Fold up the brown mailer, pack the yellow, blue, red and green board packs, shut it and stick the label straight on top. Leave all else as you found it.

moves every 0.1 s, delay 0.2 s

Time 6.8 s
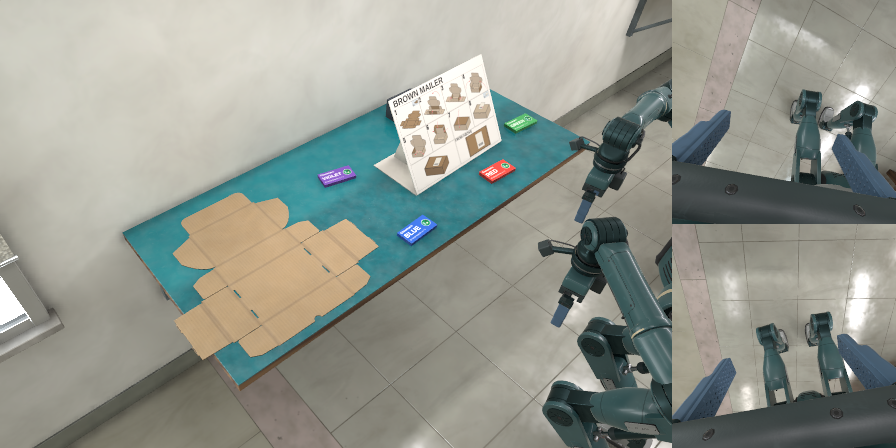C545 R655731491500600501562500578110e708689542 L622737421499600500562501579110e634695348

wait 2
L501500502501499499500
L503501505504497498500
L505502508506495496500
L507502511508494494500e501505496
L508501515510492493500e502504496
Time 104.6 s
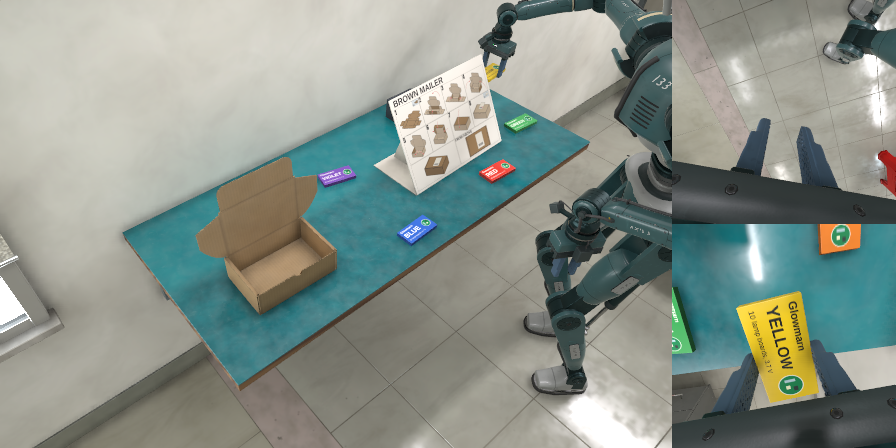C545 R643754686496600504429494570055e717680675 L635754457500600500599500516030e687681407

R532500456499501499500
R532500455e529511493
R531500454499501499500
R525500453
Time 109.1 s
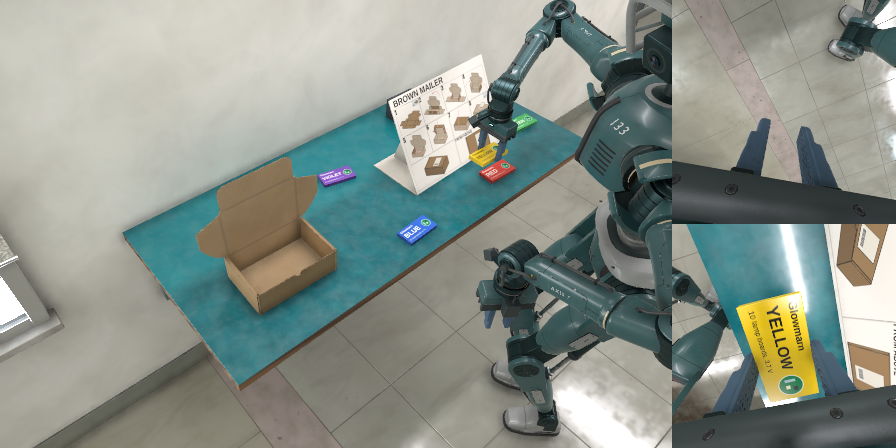C545 R612754569500600500440500580055e658675624 L585754419500600500600500504030e631681363

B525541488
B525542487
B526542487
B526542487
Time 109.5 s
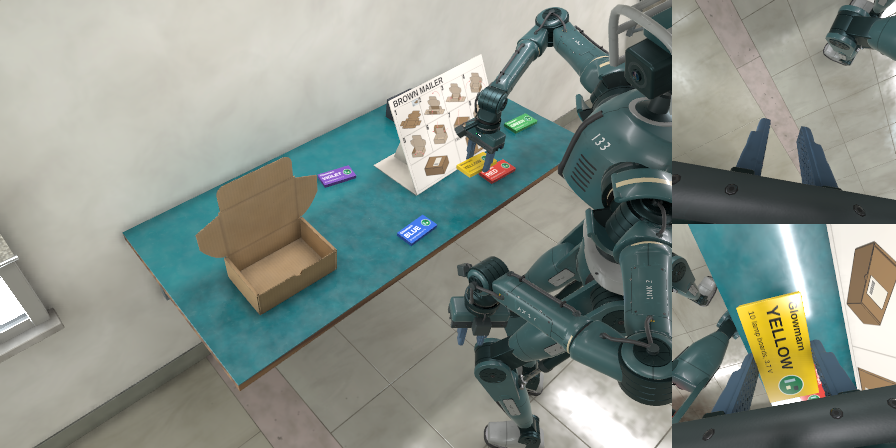C545 R600754556500600500443500582055e647675607 L566754407500600500600500500030e608681348

B525542488
B525542487
B525541487
B525541487
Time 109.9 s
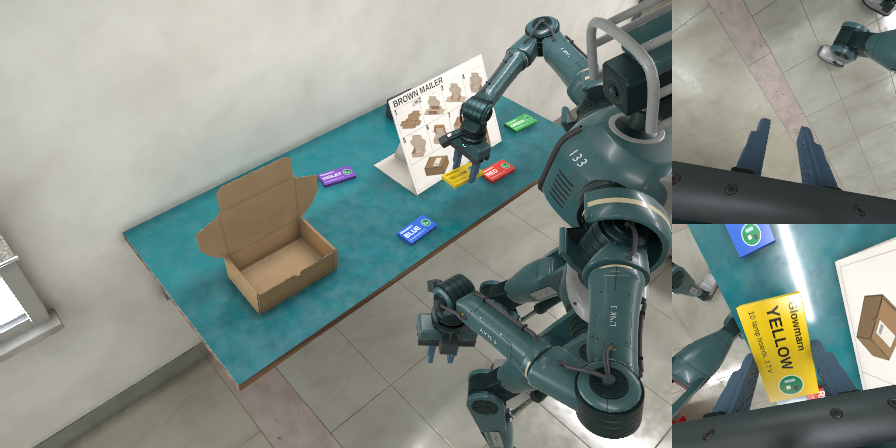C545 R589754546500600500446500584055e639675597 L551754398500600500600500497030e593681339

B524540488
B524539488
B523538488
B523538488
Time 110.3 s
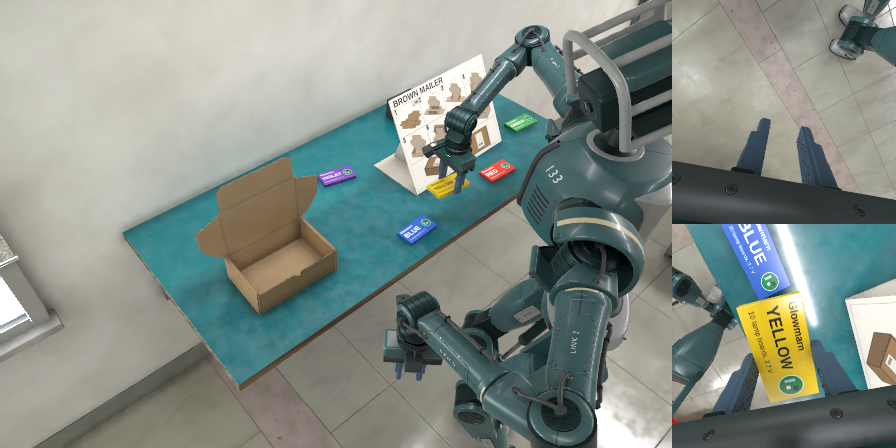C545 R576754533500600500450500586055e626675581 L532754388500600500600500493030e569681325

B522537489
B521536490
B520534490
B520532490
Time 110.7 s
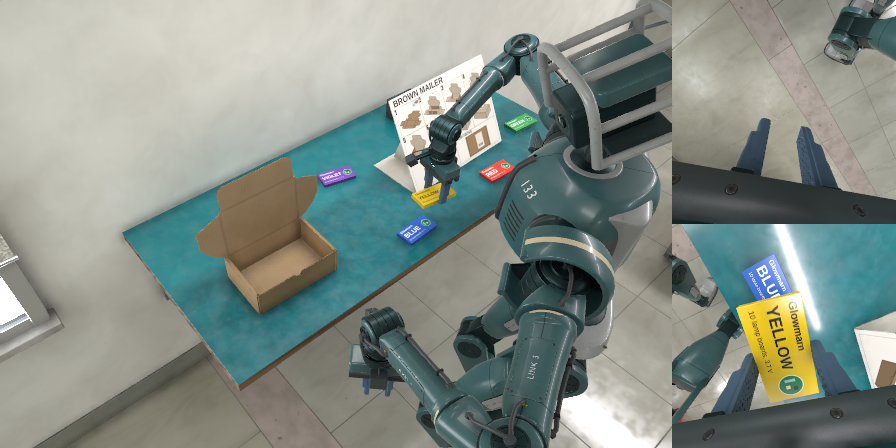C545 R565754523500600500453500588055e617675569 L515754379500600500599500489030e551681316

B519531490
B518530491
B517528491
B516526492
